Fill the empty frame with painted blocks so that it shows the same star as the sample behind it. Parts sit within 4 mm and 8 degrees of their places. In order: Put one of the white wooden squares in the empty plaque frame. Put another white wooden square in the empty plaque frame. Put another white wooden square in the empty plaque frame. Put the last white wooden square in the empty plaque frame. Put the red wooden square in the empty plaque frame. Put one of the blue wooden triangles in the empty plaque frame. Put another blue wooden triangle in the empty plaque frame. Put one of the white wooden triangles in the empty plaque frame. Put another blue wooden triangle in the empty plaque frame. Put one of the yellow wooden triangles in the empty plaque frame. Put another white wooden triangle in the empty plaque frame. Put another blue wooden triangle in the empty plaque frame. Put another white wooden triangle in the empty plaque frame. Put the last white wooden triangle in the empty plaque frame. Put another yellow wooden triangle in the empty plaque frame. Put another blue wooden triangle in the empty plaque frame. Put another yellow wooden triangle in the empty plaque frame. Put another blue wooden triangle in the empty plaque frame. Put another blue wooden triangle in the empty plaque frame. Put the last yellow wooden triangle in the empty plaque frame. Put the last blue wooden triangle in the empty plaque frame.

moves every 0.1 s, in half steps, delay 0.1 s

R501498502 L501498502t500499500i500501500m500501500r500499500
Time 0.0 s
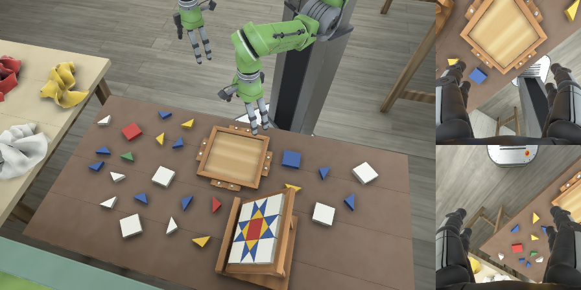C557 R471668460500600500550500413126t518426647i518574647m482574647r482426647e512624523 L513677394500600500450500587126t518574647i518426647m482426647r482574647e567636445

L511502495500498500500t500494500i500506500m500506500r500494500
L524508482500492500500t500488500i500512500m500512500r500488500e505498504
L541516465500486500500t500489500i500512500m500512500r500488500e506490505
L560522447500480500500t500491500i500511500m500511500r500489500e504488505
L572528435498476501500t500494500i500511500m500511500r500489500e500492500
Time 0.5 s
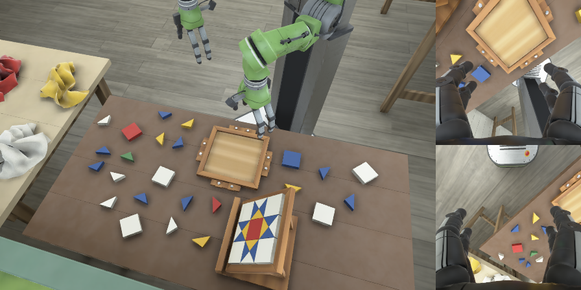C557 R471668460500600500550500413126t518426647i518574647m482574647r482426647e512623523 L519679388500600501444500583108t518562647i518438647m482438647r482562647e567635446

L575530433498474501500t500495500i500511500m500511500r500489500e497502492
L577530432497474500500t500495500i500511500m500511500r500489500e494506485
R501500502 L577530432499476498500t500493500i500511500m500511500r500489500
L577532432499476498500t500492500i500510500m500510500r500490500
L574534432497478500500t500491500i500505500m500505500r500495500
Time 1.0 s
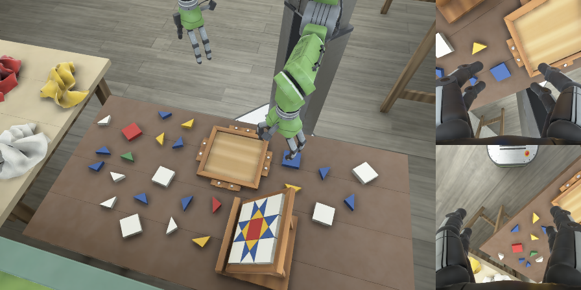C557 R471668460500600500550500413126t518426647i518574647m482574647r482426647e512623523 L539688370499600501427499568082t518553647i518454647m482454647r482546647e566635442

L573534430496478498500t500491500i500504500m500504500r500496500
L571536428498478497500t500496500i500501500m500501500r500499500
L568538426499480498500t500495499i500515498m500515498r500485498
L565540426497480500500t500500499i500501500m500501500r500499500
L562542425497480500500t500497500i500502500m500502500r500498500
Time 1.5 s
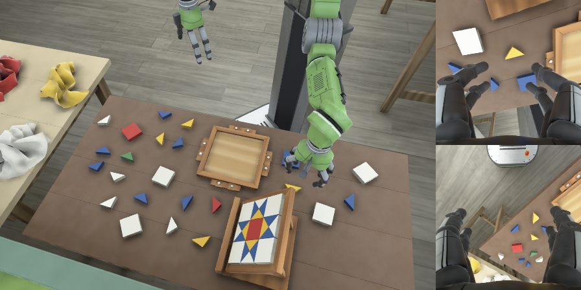C557 R471668460500600500550500413126t518426647i518574647m482574647r482426647e512623523 L557698351499600501415499552062t518542646i518465646m482465646r482535646e565637428

L560544427497482500500i500494500m500494500r500506500
L552544432497484500500i500496500m500496500r500504500
L543542444496486498500i500497500m500497500r500503500
L531534460496490498500
L518526477497494500500
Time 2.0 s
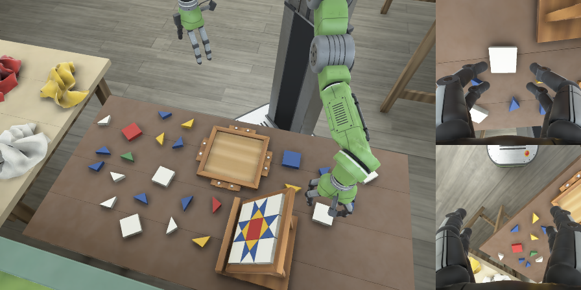C557 R471668460500600500550500413126t518426647i518574647m482574647r482426647e512623523 L571711333500600501408499539064t518540647i518460647m482460647r482540647e568636410

L507516490
hold
hold
hold
hold
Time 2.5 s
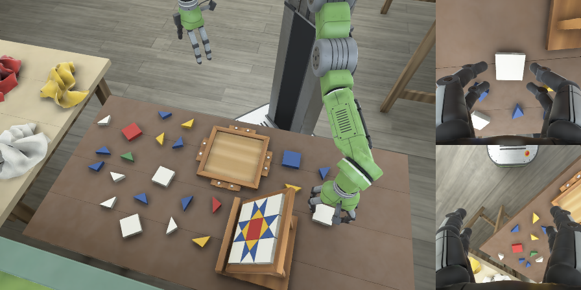C557 R471668460500600500550500413126t518426647i518574647m482574647r482426647e512623523 L572714331500600500407500537064t518540647i518460647m482460647r482540647e569636406

hold
hold
L501496504
hold
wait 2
L500514503
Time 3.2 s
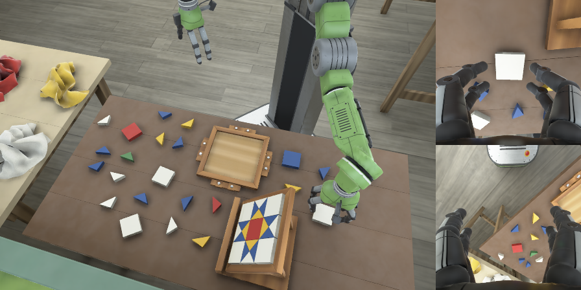C557 R471668460500600500550500413126t518426647i518574647m482574647r482426647e512623523 L572713331500600500407500537064t518540647i518460647m482460647r482540647e569636407

L498530504
L498538504
L500538503499500498500
L500526503
L500512503
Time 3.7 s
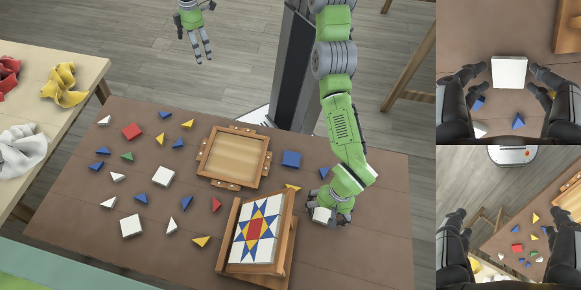C557 R471668460500600500550500413126t518426647i518574647m482574647r482426647e512623523 L572722331500600500407500537064t518540647i518460647m482460647r482540647e569637405

hold
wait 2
L501498502
Lt500497500i500503500m500503500r500497500
Lt500495500i500505500m500505500r500495500
Lt500495500
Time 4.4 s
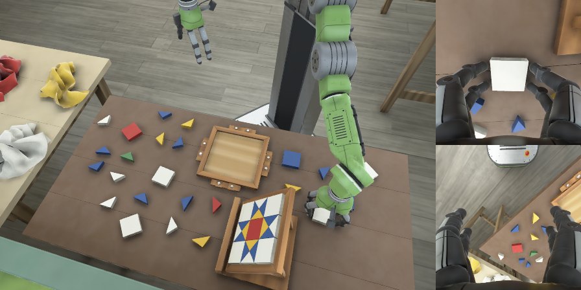C557 R471668460500600500550500413126t518426647i518574647m482574647r482426647e512623523 L572723331500600500407500537064t518540647i518460647m482460647r482540647e569638405

Lt500495500i500505500m500505500r500495500
Lt500496499i500505499m500505499r500495499
Lt500492498i500512498m500512498r500488498
Lt500488497i500518496m500518496r500482496
Lr500483497
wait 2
L499478506i500516497m500516497r500484497
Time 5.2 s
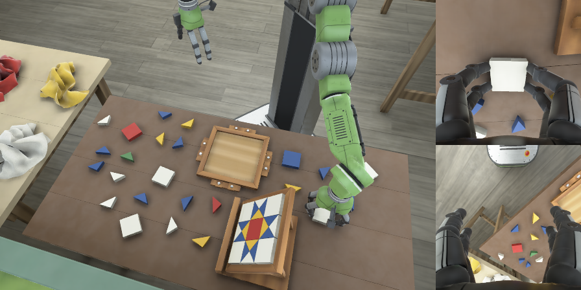C557 R471668460500600500550500413126t518426647i518574647m482574647r482426647e512623523 L572723331500600500407500537052t518534646i518466646m482466646r482534646e569638405

L495460514500498500500
L481454541500496500500
L463458569500494500500
L447466588500492500500
L439476593501492502500
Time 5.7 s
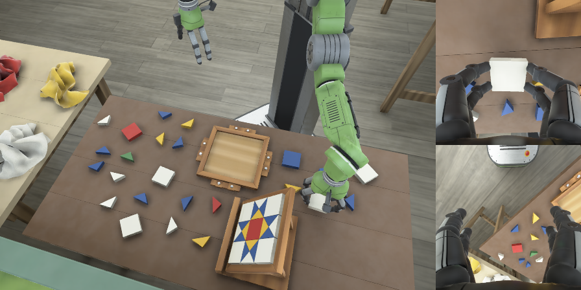C557 R471668460500600500550500413126t518426647i518574647m482574647r482426647e512623523 L567713341500600499406501534052t518534646i518466646m482466646r482534646e568640415

L431490592503492500500
L423498585503494500500
L419504579503494500500
L415506577501494502500
L411506575501496502500
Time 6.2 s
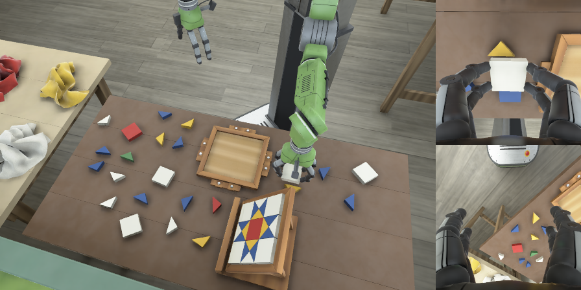C557 R471668460500600500550500413126t518426647i518574647m482574647r482426647e512623523 L547712363501600499404501528052t518534646i518466646m482466646r482534646e565643436

L410506573501496502500
L409504569
L409502569
L406500568
L406500568
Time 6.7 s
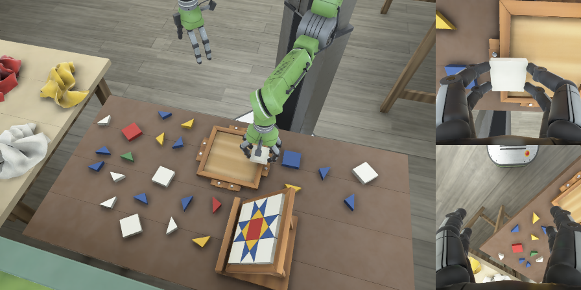C557 R471668460500600500550500413126t518426647i518574647m482574647r482426647e512623523 L523713381501600499403501526052t518534646i518466646m482466646r482534646e566644444

L406498568
L409498569
L420502563
L432504552501502502500
L451510538
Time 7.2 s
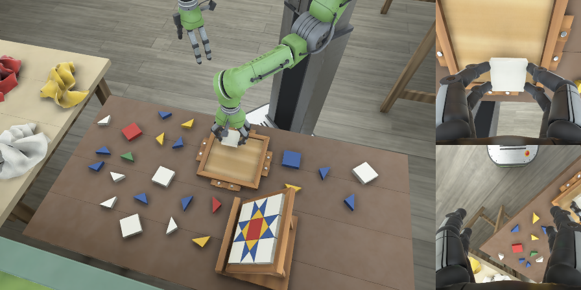C557 R471668460500600500550500413126t518426647i518574647m482574647r482426647e512623523 L502713396501600499403501526052t518534646i518466646m482466646r482534646e563645443

L472514523501502502500
L488510511
hold
Lt500490498i500515497m500515497r500485497
L503498500501500502500
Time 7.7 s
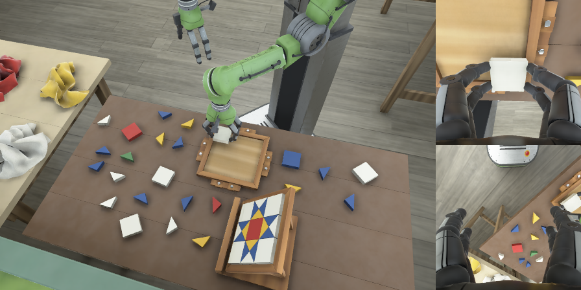C557 R471668460500600500550500413126t518426647i518574647m482574647r482426647e512623523 L494715402501600500404501527052t518534646i518466646m482466646r482534646e560645441

hold
L501498502
hold
L500504503
L500508503
L501510502
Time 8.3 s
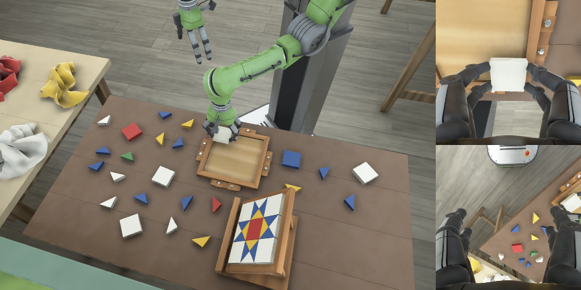C557 R471668460500600500550500413126t518426647i518574647m482574647r482426647e512623523 L494715402500600500404500527052t518534646i518466646m482466646r482534646e560645441

L500508500
L500508500
L501510502
L504510502
L501508502
